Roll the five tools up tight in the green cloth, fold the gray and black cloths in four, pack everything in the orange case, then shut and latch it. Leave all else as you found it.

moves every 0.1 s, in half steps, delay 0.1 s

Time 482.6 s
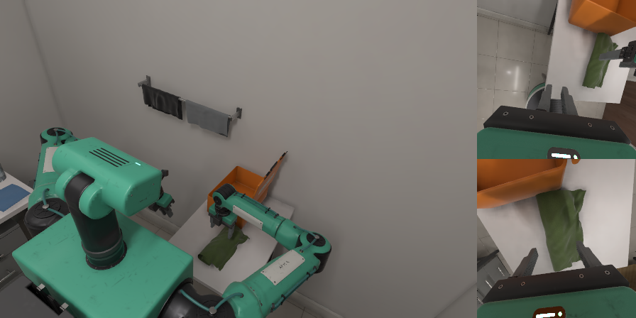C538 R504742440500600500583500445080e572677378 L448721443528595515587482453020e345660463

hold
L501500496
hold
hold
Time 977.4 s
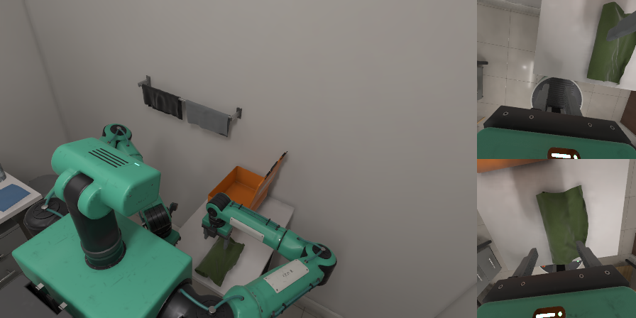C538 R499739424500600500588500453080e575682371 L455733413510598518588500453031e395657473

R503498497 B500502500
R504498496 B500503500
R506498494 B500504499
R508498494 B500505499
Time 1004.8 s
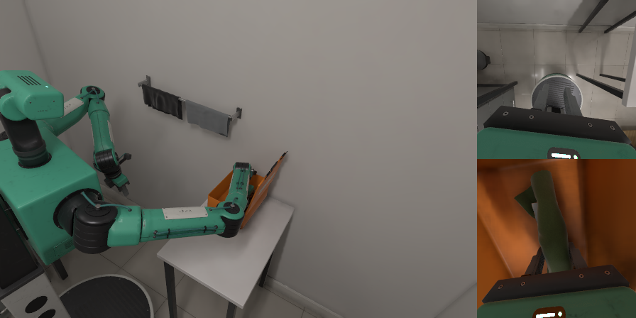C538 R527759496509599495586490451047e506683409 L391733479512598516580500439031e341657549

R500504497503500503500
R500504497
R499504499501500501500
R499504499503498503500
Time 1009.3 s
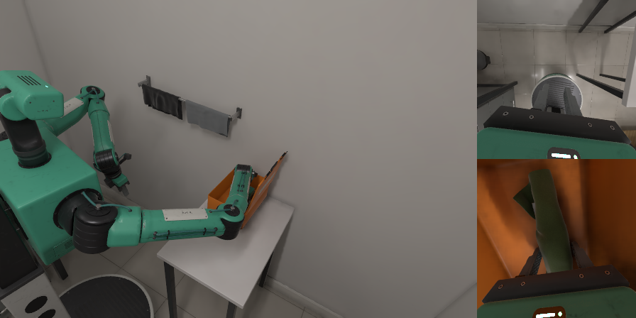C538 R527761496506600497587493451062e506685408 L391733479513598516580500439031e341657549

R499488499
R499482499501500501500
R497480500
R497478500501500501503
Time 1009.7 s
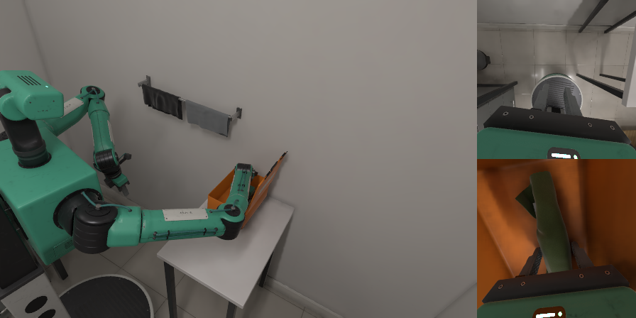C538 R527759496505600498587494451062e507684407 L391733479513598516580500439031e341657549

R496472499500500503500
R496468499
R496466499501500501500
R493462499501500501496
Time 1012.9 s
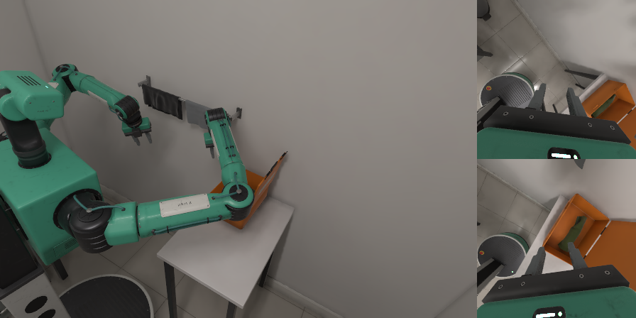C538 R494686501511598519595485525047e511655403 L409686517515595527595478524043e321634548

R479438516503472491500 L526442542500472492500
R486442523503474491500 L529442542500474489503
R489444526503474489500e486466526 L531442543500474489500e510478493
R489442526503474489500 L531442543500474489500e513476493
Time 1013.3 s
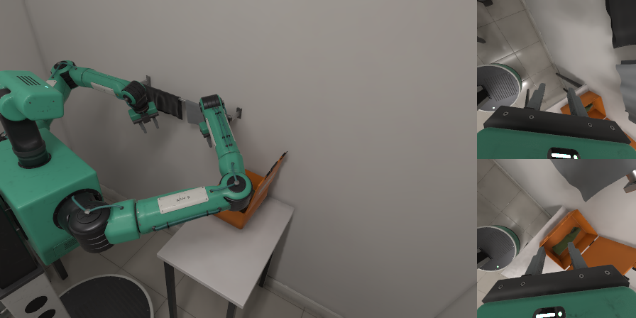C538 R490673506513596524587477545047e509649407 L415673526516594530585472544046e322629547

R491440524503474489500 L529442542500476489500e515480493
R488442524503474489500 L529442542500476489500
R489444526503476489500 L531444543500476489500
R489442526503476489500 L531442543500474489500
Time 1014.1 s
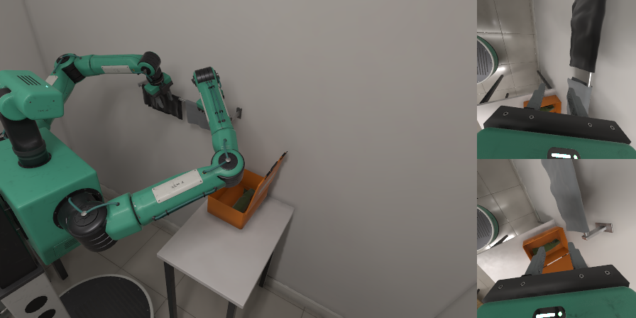C538 R487649518518593533559463572047e502635418 L429649546518592534558462572046e330620543

R508484532501488493500 L522484532501490493500
R509484531503490494500 L520486531500490494500
R508484530503490494500 L520484531501490496500
R508484530503490494500 L520484531503490494500
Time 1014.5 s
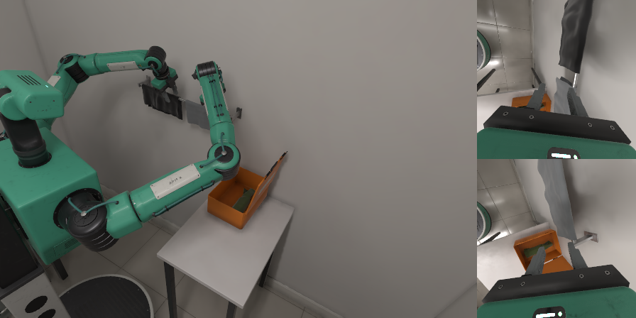C538 R489645526519592535550460577047e499632423 L434645554519592535550460577046e333619542

R508484530500490494500 L519484529501490493500
R508484527500492494500 L518486528500490494500
R503490517501494496500 L512490517
L504496504501498499500
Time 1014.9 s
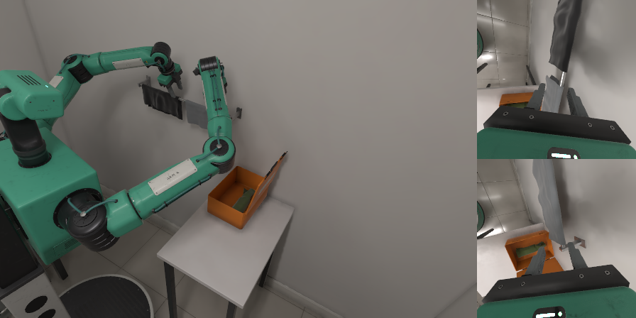C538 R491643532520591537543458580047e495630428 L438643560520591537543458580046e338619541

hold
hold
hold
hold
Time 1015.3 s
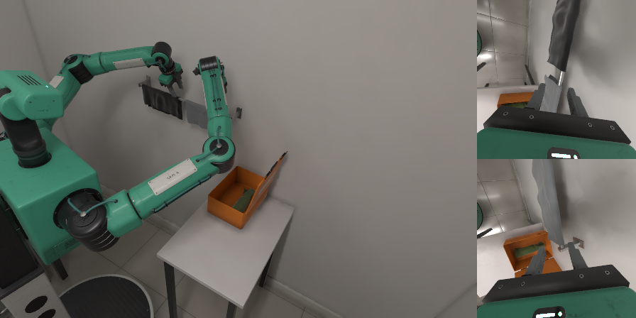C538 R491642532520591537542458580047e494630428 L438642560520591537543458580046e338619540

R500500497 L498498496
hold
hold
L500498497
hold
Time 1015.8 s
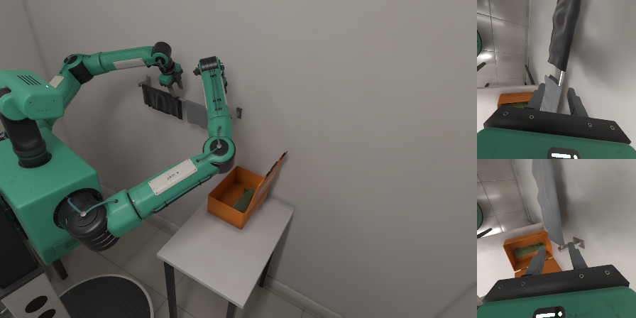C538 R491643532520591537542458580047e494630428 L439642560520591537543458580046e338619540

hold
R506510506500500500496e496502507 L517508500500500500495
R514520514e495508511 L534516502
R519524518501502501496e495514514 L543522505500500500495
R516526518e495514514 L540522505
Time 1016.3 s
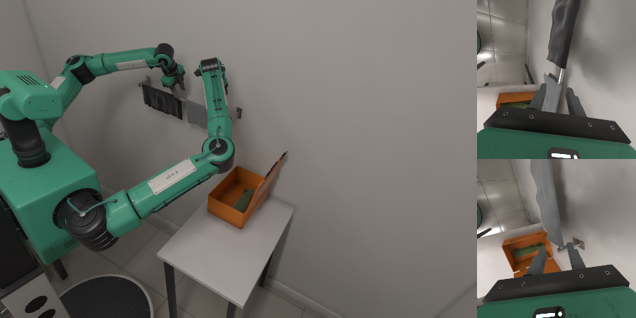C538 R493645534520591537542458580043e494631429 L442644561520591537543458580041e342620540

R510520513500500500496 L526518502500500500497
R504514507 L509514503500500500496
R502514504501500499496 L503514503
R502516504 L504516504
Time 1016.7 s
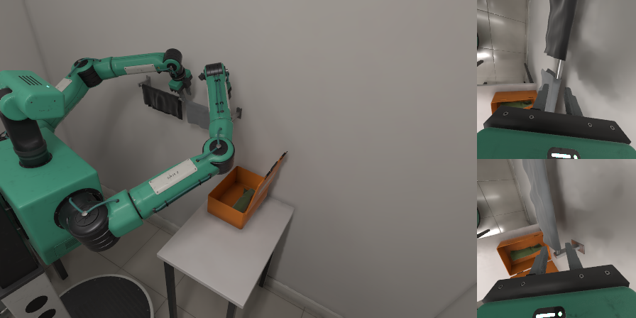C538 R496650537520591537543458580036e494633430 L449649562519591537543458580032e348622539

R503518506 L504518504
R503516506 L504516504e507502498
R501508501 L501508501e507500498
hold
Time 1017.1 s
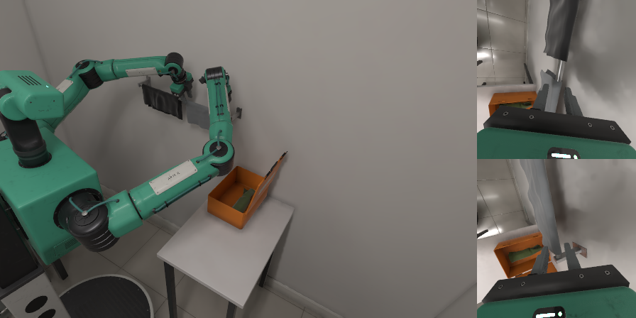C538 R496654539520591537543457580032e494635431 L450653564520591537543458580032e348623539

hold
hold
R500504503 L501504501
R503510506 L504508507
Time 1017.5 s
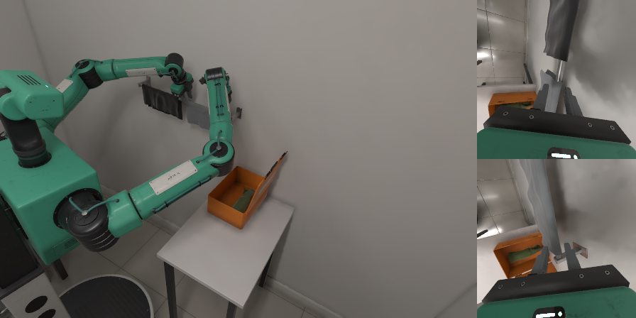C538 R497654539520590538543457580032e494635431 L450653564520591537543458580032e348623539

R504514507 L504510507
R504514507 L503510506501500499500
R503512506500498500500 L504510504
R502510504 L503508506
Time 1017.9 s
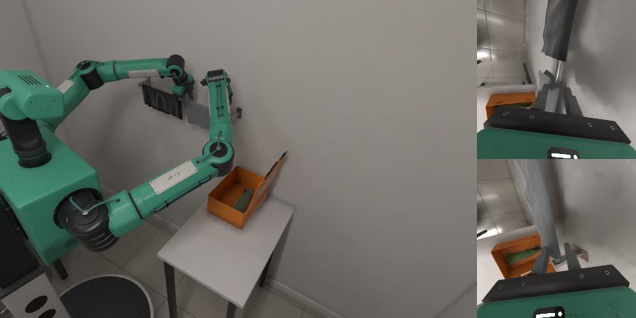C538 R498657541520591537543458580032e494637432 L451656565520591537543458580032e349624540

R500506503 L500504503
L499500499
hold
hold
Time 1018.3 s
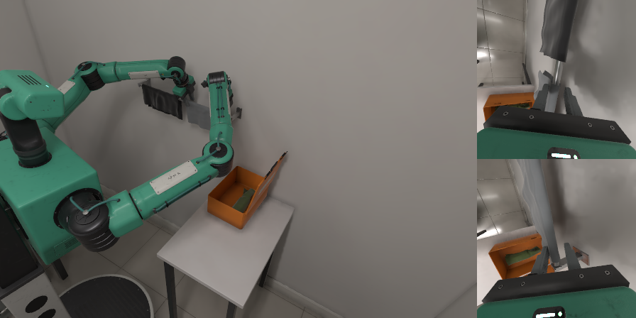C538 R498659542520591538542458580032e493638433 L452657566520591537542458580032e349625540

hold
hold
R500496497 L499498499
hold
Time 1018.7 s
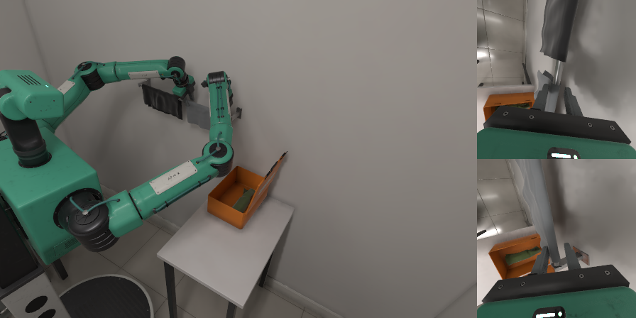C538 R498659542520591538542458580032e493638433 L452657566520591537542458580032e349625540

hold
hold
hold
hold
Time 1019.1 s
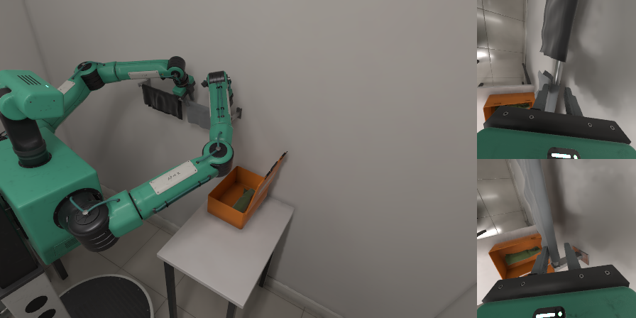C538 R498659542520591538542458580032e493638433 L452657566520591537542458580032e350625540

hold
L499498499
R499496499
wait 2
R499498499 L499496499
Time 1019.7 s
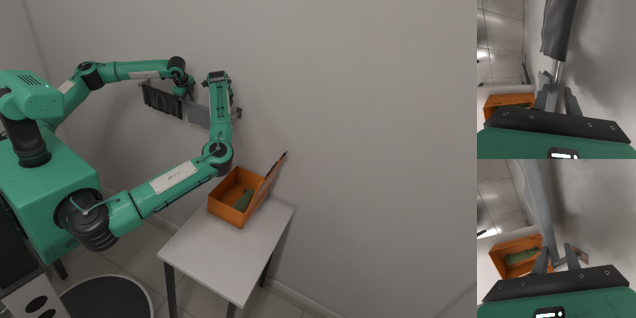C538 R498659542520591538542458580032e493638433 L452657567520591537542458580032e350625540

hold
R499498499
hold
hold
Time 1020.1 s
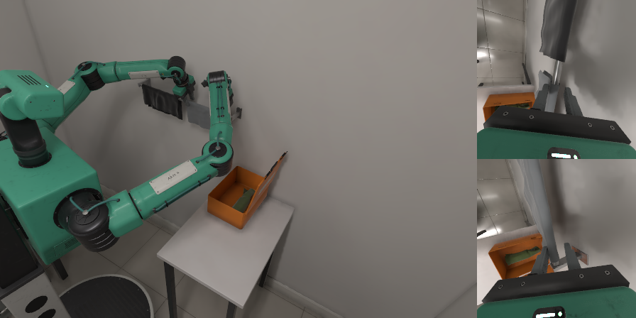C538 R498659542520591538542458580032e493638433 L452657567520591537542458580032e350625540

hold
hold
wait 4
R500496500 L500498500
hold
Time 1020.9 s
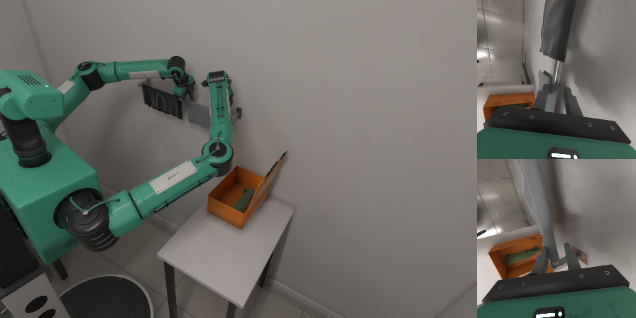C538 R498659542520591538542458580032e493638433 L452657567520591537542458580032e350625540

hold
R500498500500500500500
hold
R499496499
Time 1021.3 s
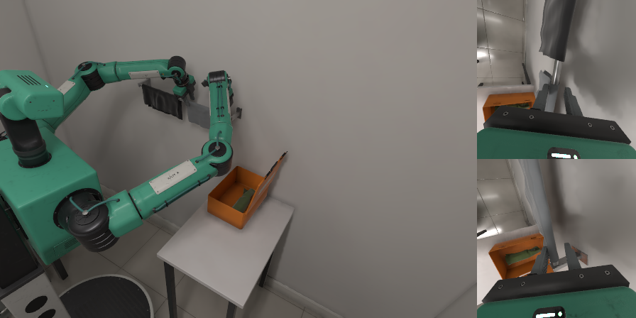C538 R499659542520591537543458580033e493638434 L452657567520591537542458580032e350625540

L499498499
hold
hold
hold
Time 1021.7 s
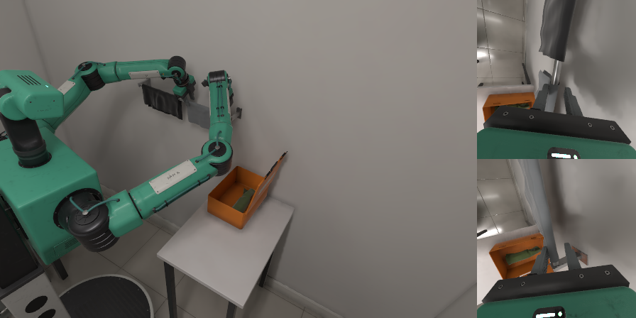C538 R498659542519591537543458580032e493638434 L452657567520591537542458580032e350625540

hold
hold
hold
hold
L499498499
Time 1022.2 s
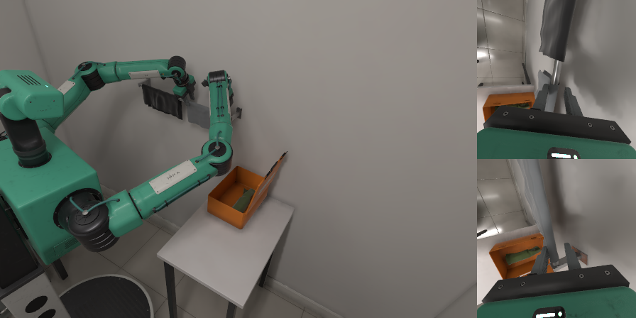C538 R498659542520591537543458580032e493638434 L452657567520591537542458580032e350625540

L500496500
hold
L499498499
hold
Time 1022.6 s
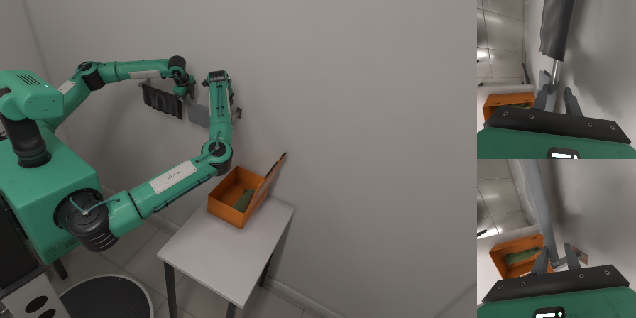C538 R498659542520591537543458580032e493638434 L452657567520591537542458580032e350625540

hold
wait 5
R500500500 L500500500
R501502501 L499504501
R501506501 L500506503
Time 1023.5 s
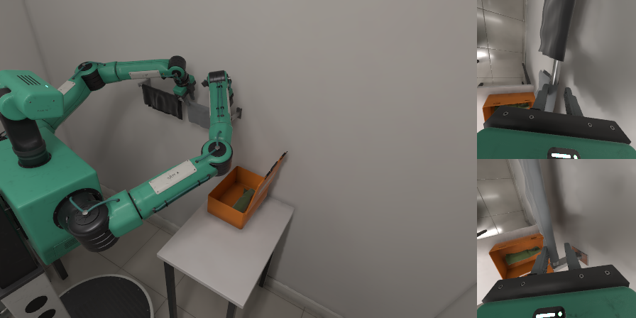C538 R499659543520591537543458580032e493638434 L452657567520591537542458580032e350625540

R502508504 L502506504
R502508504 L501508501
R501506501 L500508503
R503506503 L502508504
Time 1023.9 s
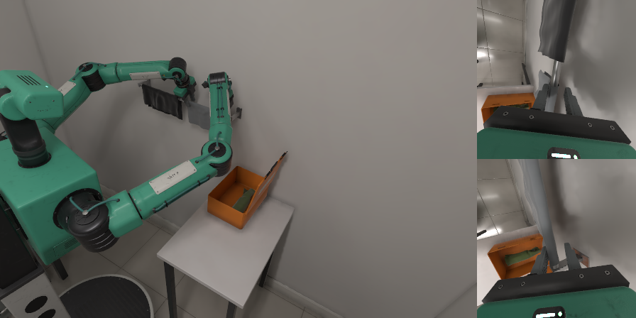C538 R499661543520591537543458580032e492639434 L453659568520591537542458580032e351626540

R502508504 L502506504
L501504501
R500502500
hold
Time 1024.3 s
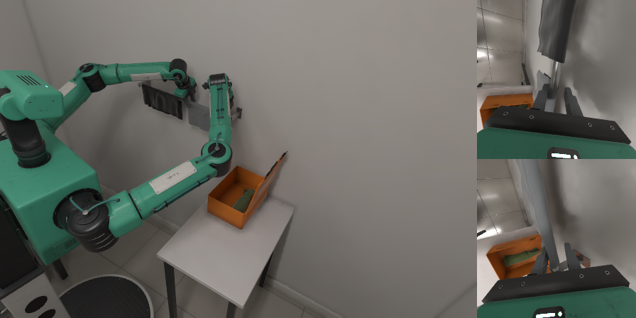C538 R499662544520591537543458580033e492640435 L453660569520591537542458580033e351627540

hold
hold
hold
hold
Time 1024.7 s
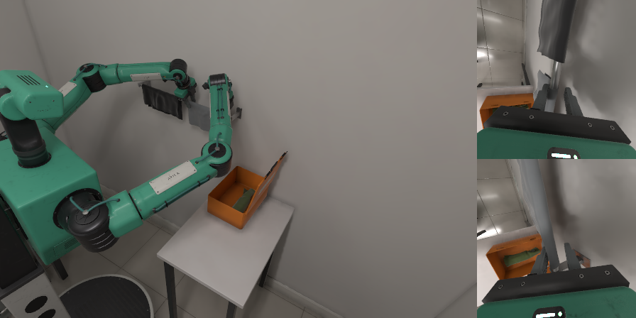C538 R499662544520591537543458580032e492640435 L453661569520591537542458580033e351627540

hold
hold
hold
hold
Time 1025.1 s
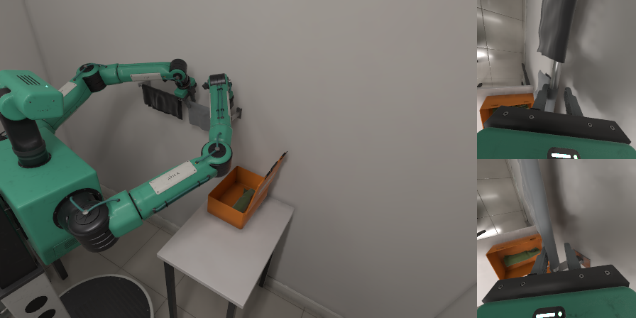C538 R499662544520591537543458580032e492640435 L453661569520591537542458580033e351627540

hold
R498500496 L497500497
R497500494 L494500494
R496500493 L494500492501502501500
R496498490 L494498489
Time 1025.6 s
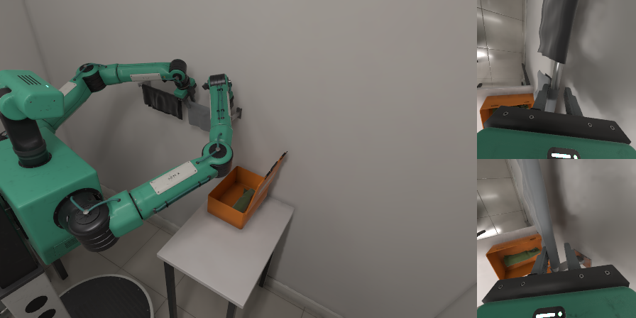C538 R499663544520591537542458580032e493640434 L453661568520591537543457580032e350627540

R494494489 L494492489500500500500
R494488489 L493486490
R494484492 L494484492
R496486493 L494484492
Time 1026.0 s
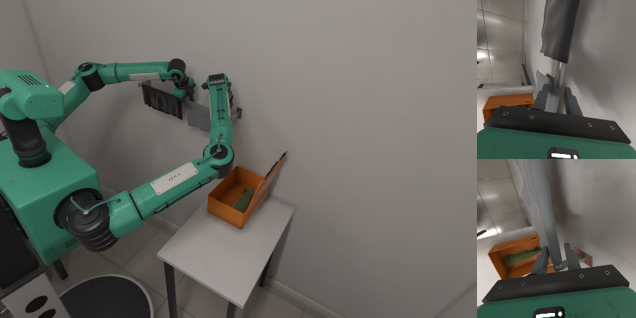C538 R498661542520591537542458580032e494640433 L452659567520590538543457580032e349626540

R497492494
R498496496
hold
hold
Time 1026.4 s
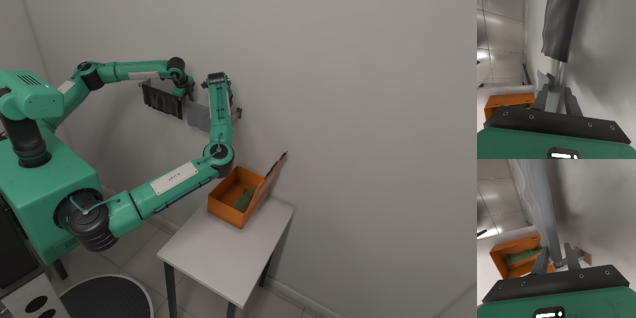C538 R498660541520591537543458580032e494639432 L451658566520590538543457580032e349625540

hold
hold
R497498497496502502496 L498498496496500502496
R497498497492502506500 L498498496490500504500
R497498497489500506497 L499498499489500506497
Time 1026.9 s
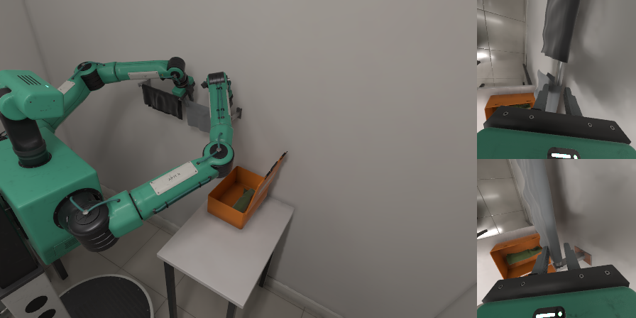C538 R498660541519591536543459580028e493639433 L451658566519591536543459580028e349625540

R497498497490500504500 L500498497489500506500
R497498494490500504497 L498498496490500504497
R497498494490500504500 L498498496490500504500
R498498496494500503500
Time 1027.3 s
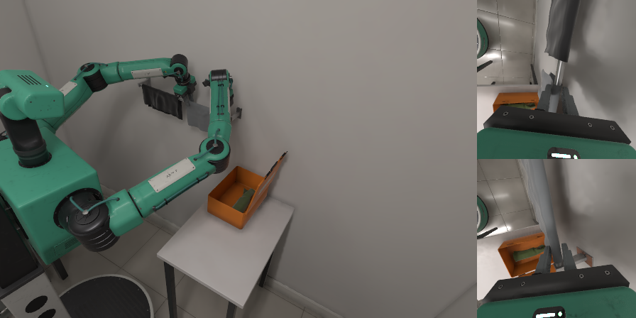C538 R498660541515595529545468583022e490637437 L452658566516595528545468583022e353626539

hold
hold
R497498497
hold
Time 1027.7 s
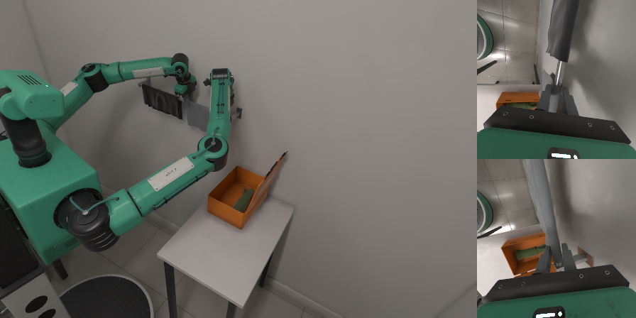C538 R498660541514596526545470584022e489637438 L452658566514596526545471584022e354626539

hold
hold
hold
R498498496500500500497 L498498496500500500497
hold
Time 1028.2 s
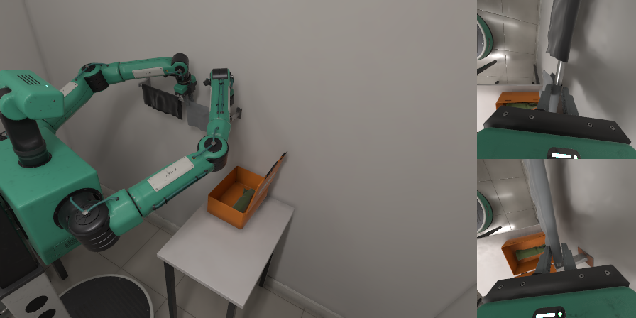C538 R498660541514596526545470584022e489637438 L452658566514596526545470584022e354626539

R499498499500500500497 L500498497500500500497
R499498499 L499498499
R499498499500500500497 L499498499500500500497
hold
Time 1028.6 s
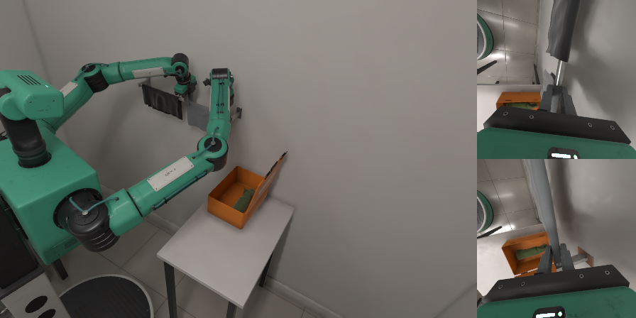C538 R498660541514596526545471584017e489637438 L452658565514596526545471584017e354626539

R499500499500500500497
hold
hold
hold
